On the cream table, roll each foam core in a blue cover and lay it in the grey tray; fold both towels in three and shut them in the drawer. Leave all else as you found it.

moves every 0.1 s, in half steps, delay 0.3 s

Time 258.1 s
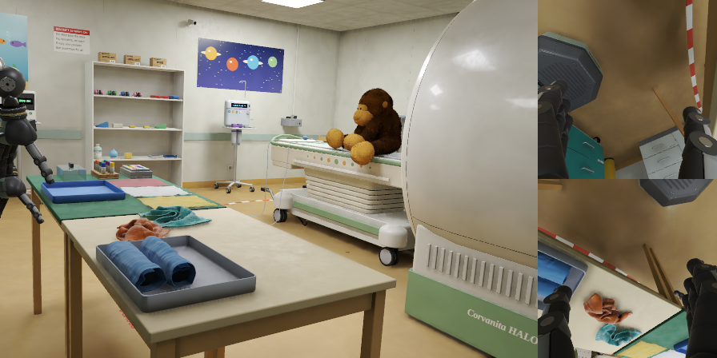C509 R342552545505598520406498533126t500424645i523574647m500574647r477574647e340482456 L302600613524595480597477505126t500576645i523426647m500426647r477426647e221533666

R486506488494520503500e483480509 L517442503510532506500e538428478
R485506489494518503500e487482511 L518440501511534504500e534420471
R485506489494518503500 L520440502511534504500e532416463
R487504490494520503500 L521438503510534506500e531416457
R487506490494520503500 L521440503510532506500e527416451
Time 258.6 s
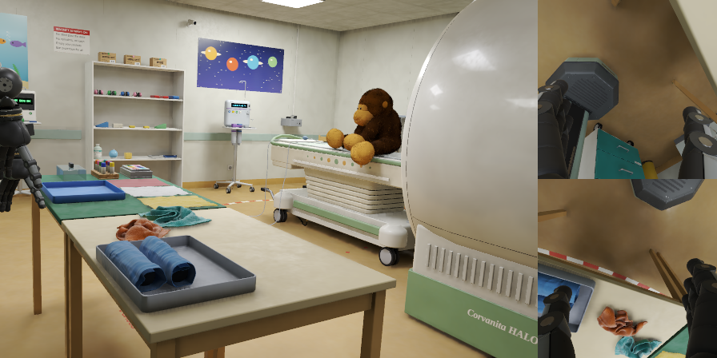C509 R339554543504599513413497550126t500424645i523574647m500574647r477574647e338479458 L306585614514598484595483473126t500576645i523426647m500426647r477426647e231515662

R485506489492518502500 L521438503511532504500e525414443
R484506491491518504500 L520436504511532504500e522416437
R484506491493520505500 L523436504511532504500e522418428
R484506491494520503500e494492510 L525432505510532506500e523424421
R484506491494518503500e483484509 L521438503510530506500e523438426
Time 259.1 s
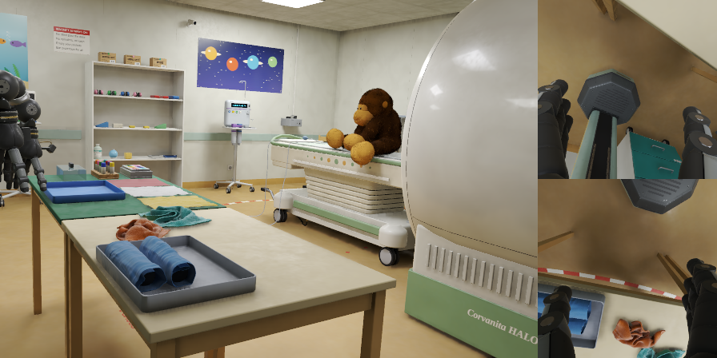C509 R336556540503600505424499565126t500424645i523574647m500574647r477574647e337477461 L312569615505600492582491443126t500576645i523426647m500426647r477426647e238492649

Re487488507 L512460502508520502500e516464451
R494500499 L503486499e507488483
R497500501500500500500
hold
hold
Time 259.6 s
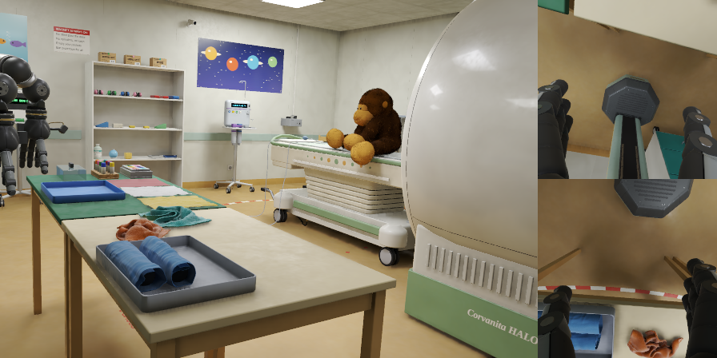C509 R333557538500600500434500575126t500424645i523574647m500574647r477574647e335474464 L317555616500600500566500425126t500576645i523426647m500426647r477426647e243474632

hold
B501498500
B502493500
B504485500
B506477500
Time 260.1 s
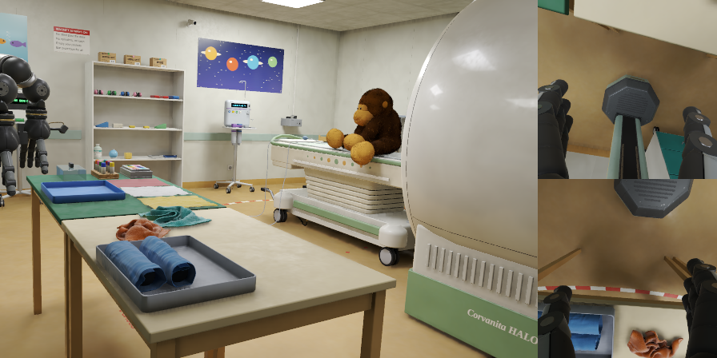C509 R333558538500600500434500575126t500424645i523574647m500574647r477574647e335474464 L317555616500600500566500425126t500576645i523426647m500426647r477426647e243474631

B508468500
B510462499
B512455499
B513450500
B515444500
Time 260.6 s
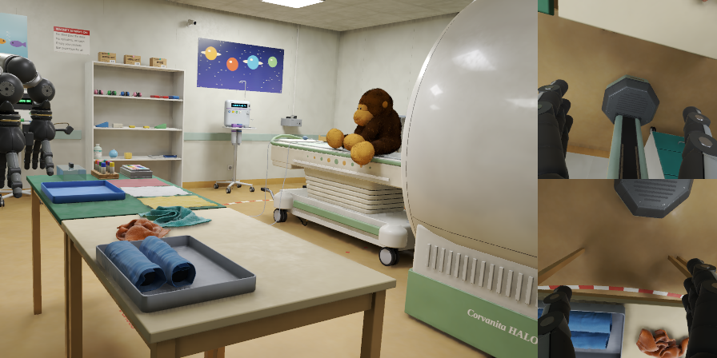C509 R341557530500600499434500575126t500424645i523574647m500574647r477574647e342474457 L326555609500600500566500425126t500576645i523426647m500426647r477426647e250474625

L499498497 B516441500
B516438499
B517434499
B518433499
B518431499
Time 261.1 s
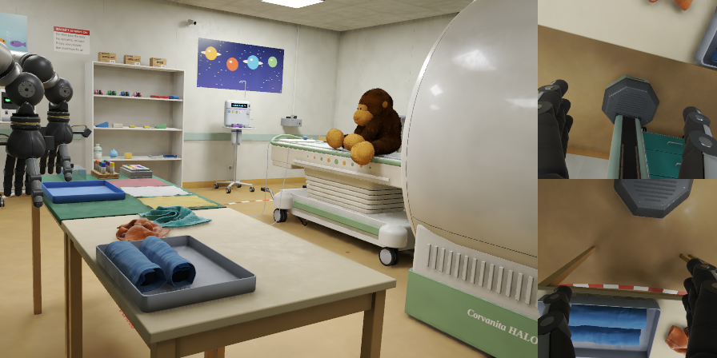C509 R363558509500600500434500575126t500424645i523574647m500574647r477574647e363474437 L348555587500600500566500425126t500576645i523426647m500426647r477426647e271474605

B518432500
B518433500
B517437499
B516439499
B515442500
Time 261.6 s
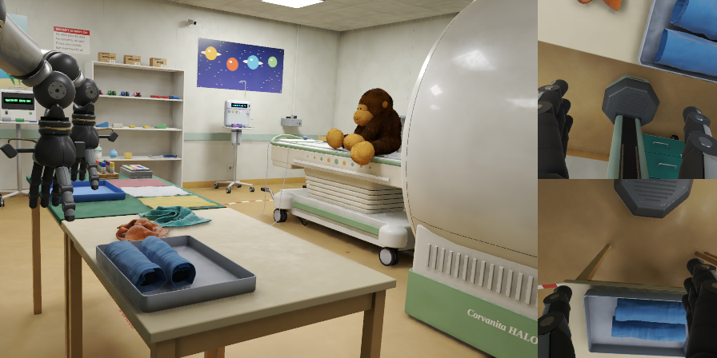C509 R391558482500600500434500575126t500424645i523574647m500574647r477574647e390474410 L376555560500600500566500425126t500576645i523426647m500426647r477426647e299474578

B514447500
B513452499
B511459499
B509467500
B507473500
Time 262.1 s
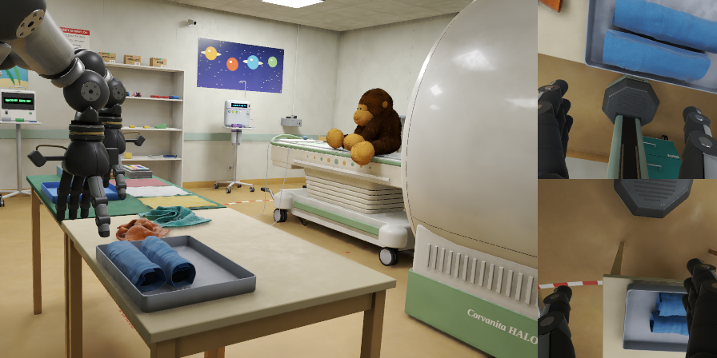C509 R415558459500600500434500575126t500424645i523574647m500574647r477574647e414474386 L400555537500600500566500425126t500576645i523426647m500426647r477426647e323474555

B505481500
B503489500
B501496501
B500496503
B500492509
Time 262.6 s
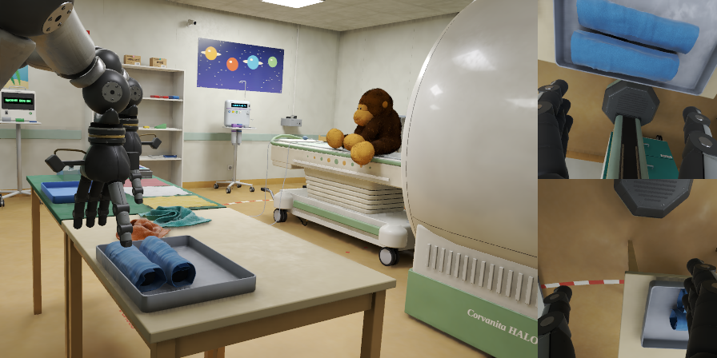C509 R426558448500600500434500575126t500424645i523574647m500574647r477574647e427474374 L412555526500600500566500424126t500576645i523426647m500426647r477426647e336474543

B500486515
B500480520
B500474525
B501469531
B501465537
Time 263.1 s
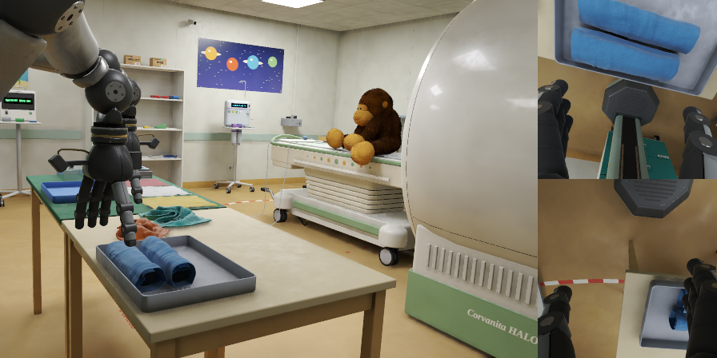C509 R428557448500600500432500573126t500424645i523574647m500574647r477574647e431474373 L410555526500600500568500427126t500576645i523426647m500426647r477426647e336474539

B502461541
B502455546
B502451549
B502447554
B503445558
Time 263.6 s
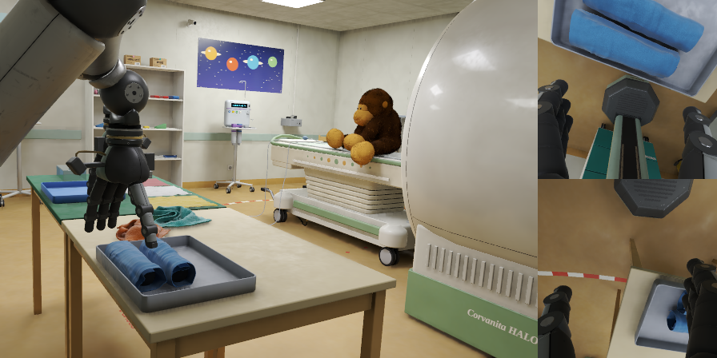C509 R435557446500600500423500563126t500424645i523574647m500574647r477574647e447474372 L408555521500600500577500436126t500576645i523426647m500426647r477426647e332474525

B504441562
B504437565
B504435566
B504432570
B504431572
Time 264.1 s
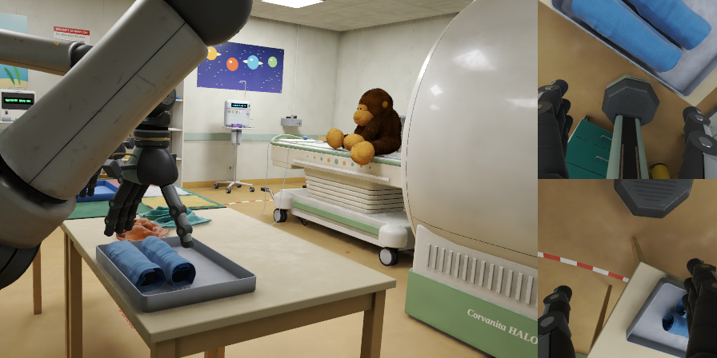C509 R448557445500600500411500545126t500424645i523574647m500574647r477574647e475474376 L405555512500600500589500455126t500576645i523426647m500426647r477426647e330474501

B505429573
B505428574
B506426577
B505427575
B505427575
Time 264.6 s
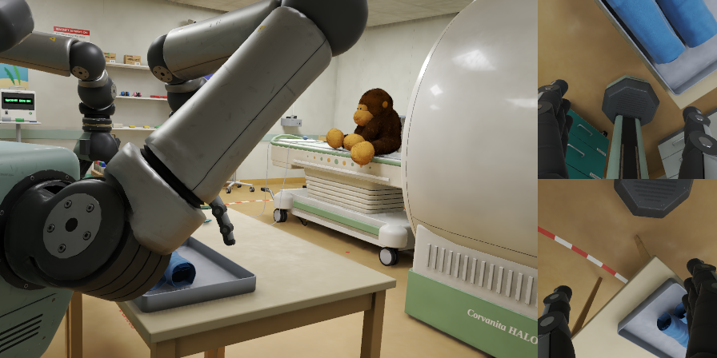C509 R463557448500600500402500519126t500424645i523574647m500574647r477574647e507474388 L404555501500600500598500480126t500576645i523426647m500426647r477426647e335474471

B505426577
B505428574
B505430572
B505430573
B504433570
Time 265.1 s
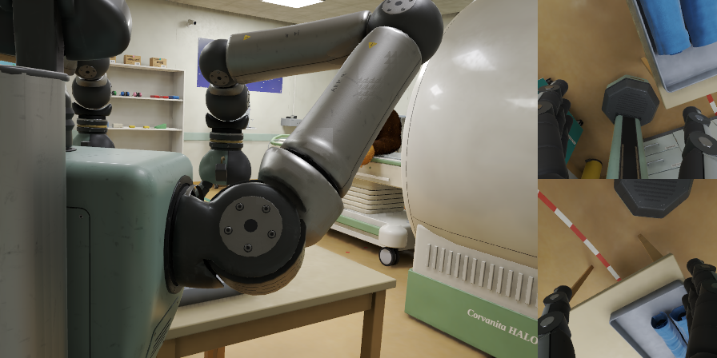C509 R478558456500600500400500490126t500424645i523574647m500574647r477574647e537474411 L406555489500600500600500509126t500576645i523426647m500426647r477426647e348474440

B504434567
B504439563
B503441561
B503445557
B503447555
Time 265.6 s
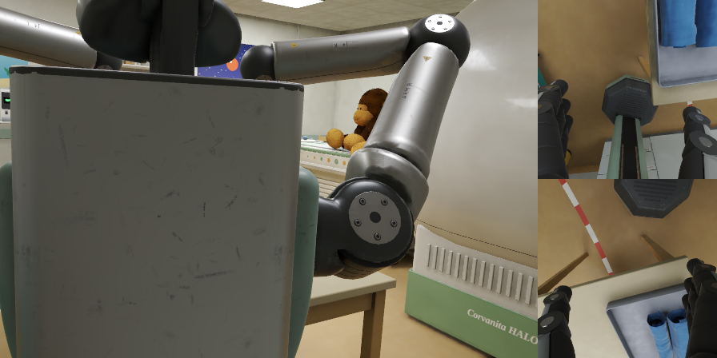C509 R490558466500600500407500464126t500424645i523574647m500574647r477574647e559474439 L411555480500600500594500535126t500576645i523426647m500426647r477426647e369474417

B502453549
B501456545
B501461540
B501466535
B501470531
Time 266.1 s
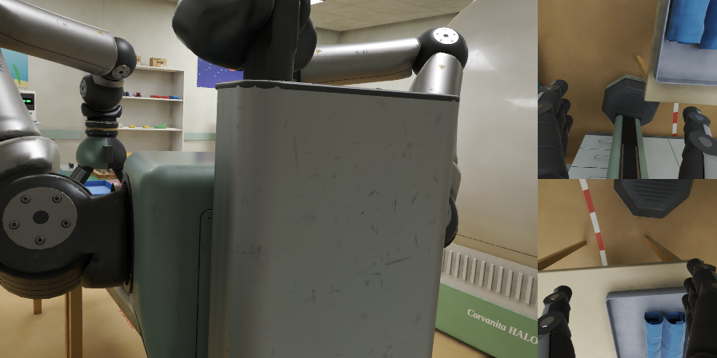C509 R496558477500600500416500446126t500424645i523574647m500574647r477574647e569474465 L416555473500600500584500554126t500576645i523426647m500426647r477426647e388474403

B501477524
B501481520
B500486514
B500492509
hold
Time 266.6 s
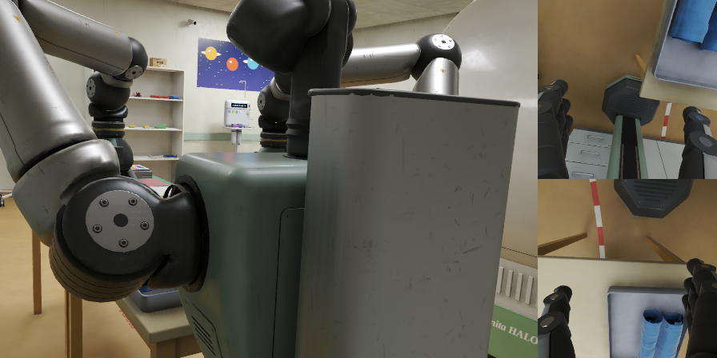C509 R499558483500600500423500436126t500424645i523574647m500574647r477574647e573474481 L420555470500600500577500564126t500576645i523426647m500426647r477426647e402474396

hold
hold
hold
hold
hold
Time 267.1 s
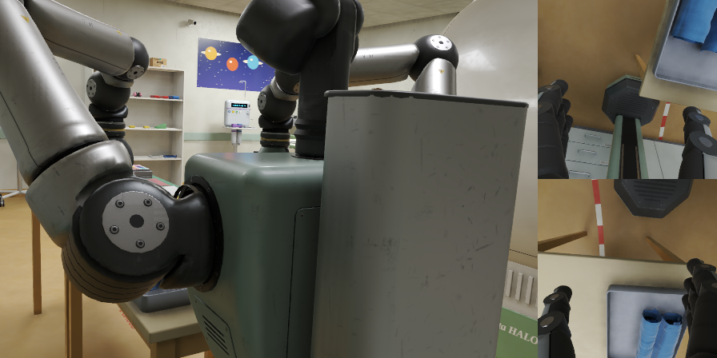C509 R499558484500600500424500435126t500424645i523574647m500574647r477574647e574474485 L420555469500600500576500565126t500576645i523426647m500426647r477426647e405474395

B500498500
B500491500
B500482500
B500473500
B499465500
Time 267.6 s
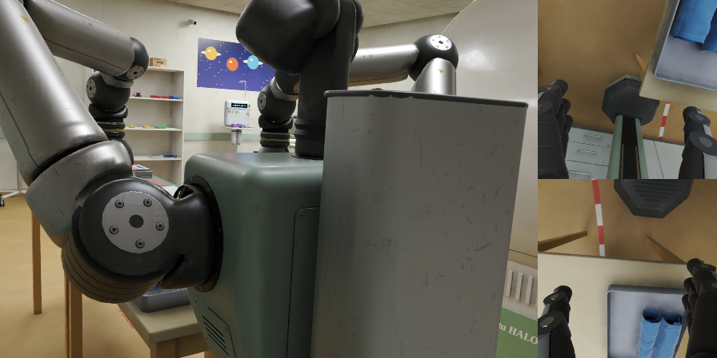C509 R499558484500600500424500435126t500424645i523574647m500574647r477574647e574474485 L420555470500600500576500565126t500576645i523426647m500426647r477426647e405474395

B499457500
B500450501
B500445501
B499440500
B499436500
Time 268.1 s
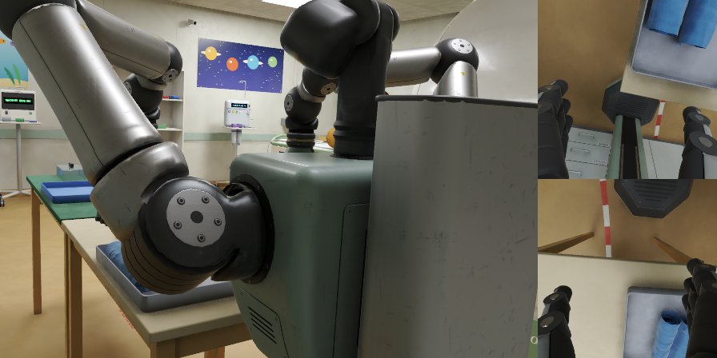C509 R515557493500600500424500435126t500424645i523574647m500574647r477574647e588474493 L437555479500600500576500565126t500576645i523426647m500426647r477426647e419474403

B499433500
B499431500
B499431500
B500431501
B500433501
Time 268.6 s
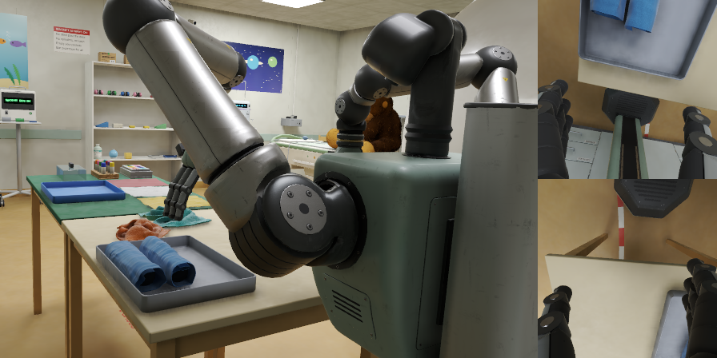C509 R545558511500600500425500434126t500424645i523574647m500574647r477574647e616474510 L466555496500600500576500565126t500576645i523426647m500426647r477426647e448474420

B499436500
B499441500
B499446500
B499451501
B500458500
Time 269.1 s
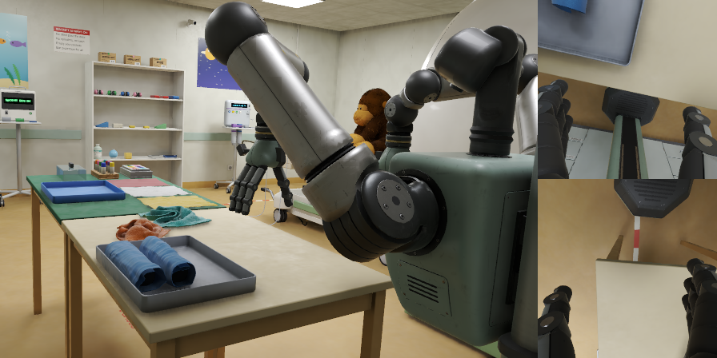C509 R577558530500600500425500434126t500424645i523574647m500574647r477574647e648474529 L498555515500600500576500565126t500576645i523426647m500426647r477426647e480474439

B500467500
B500475500
B500483500
B500492500
B500497502
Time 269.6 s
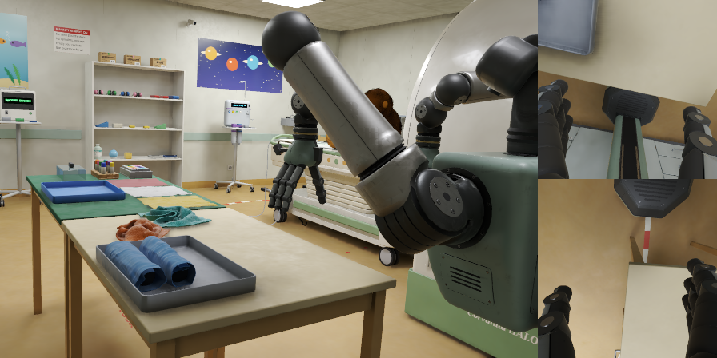C509 R597558542500600500425500434126t500424645i523574647m500574647r477574647e670474542 L518555527500600500576500566126t500576645i523426647m500426647r477426647e501474451

B500495506
B500489511
B500483517
B500477522
B501472527
